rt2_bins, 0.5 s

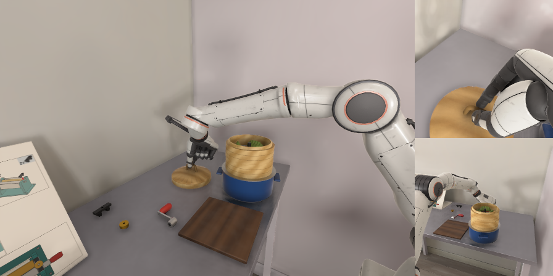R 808 29 78, 34 7 -94, 29 -96 4, 0, tips 21 53 177, 23 79 178, 9 62 96, -14 58 85, -30 58 77. Base. Camera 228 555 428, 65 -70 -29, -73 -68 0

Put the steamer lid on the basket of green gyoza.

0 128 128 170 128 128 129 254 128 128 128 128 128 128 128 129 124 127 130 125 127 129 126 128 128 128
